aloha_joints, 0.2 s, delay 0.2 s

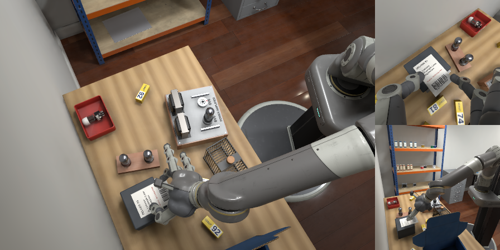R joints -67 46 -45 90 -8 40 137, 689 307 131, 53 -20 -82, -35 -94 0, 61, tips 0 -43 176, 30 125 157, 0 41 178, -30 124 157. Torso joints 694. Base. Camera 660 440 943, -7 -38 -92, -100 8 4
[-1.176, 0.799, -0.782, 1.567, -0.146, 0.697, 2.391, 0.40, 0.000, -0.043, 0.176, 0.030, 0.125, 0.157, 0.000, 0.041, 0.178, -0.030, 0.124, 0.157, 0.694, 0.000, 0.000, 0.000]

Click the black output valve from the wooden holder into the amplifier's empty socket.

[-0.973, 0.684, -0.707, 1.676, -0.117, 0.580, 2.165, 0.40, 0.000, -0.043, 0.176, 0.030, 0.124, 0.158, 0.000, 0.040, 0.179, -0.030, 0.123, 0.158, 0.694, 0.000, 0.000, 0.000]
